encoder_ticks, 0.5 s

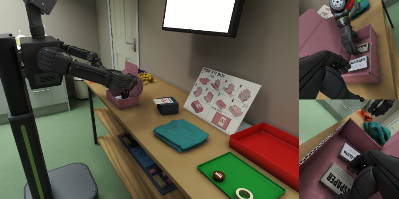R joints 67 23 -91 76 97 -46 -44, 517 10 790, 0 0 -100, 6 100 0, 56, tips 12 5 105, 17 73 106, 3 73 105, -11 74 102, -23 74 92. L joints 72 71 -90 120 81 -37 -8, 449 197 886, 4 -6 -100, -57 82 -7, 63, tips 13 -1 105, 18 -77 106, 3 -77 105, -11 -78 102, -23 -79 90. Torso joints 704. Base. Camera -21 -1251 1379, 46 79 -40, 86 -51 0
2809,2312,1018,2915,3149,1528,1543,56,12,5,105,17,73,106,3,73,105,-11,74,102,-23,74,92,2867,2859,1020,3411,2973,1626,1957,63,13,-1,105,18,-77,106,3,-77,105,-11,-78,102,-23,-79,90,704,0,0,2048

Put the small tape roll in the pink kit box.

2893,2479,1031,3132,3130,1500,1694,56,12,5,105,17,73,106,3,74,105,-11,74,102,-23,75,92,2867,2859,1020,3412,2972,1625,1958,63,13,-2,105,18,-77,106,3,-77,105,-11,-77,102,-23,-79,90,704,0,0,2048
